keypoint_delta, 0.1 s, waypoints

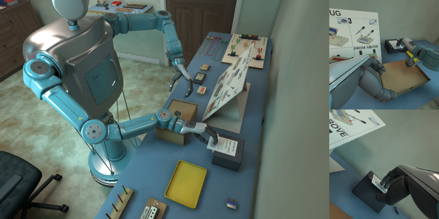R 152 705 501, 59 77 -25, 71 -64 -30, 25, tips 15 27 124, 21 67 125, 4 67 125. L 28 642 760, -43 72 -54, -89 -24 39, 64, tips 15 -7 125, 21 -86 125, 4 -86 126. Base. Camera 783, -4 71 71, 100 6 0

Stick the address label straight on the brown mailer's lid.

R509493496499502501505496498t500499500i500500500m500501500 L500500500504501498496499501t501501500i500501500m499501500 B500499500
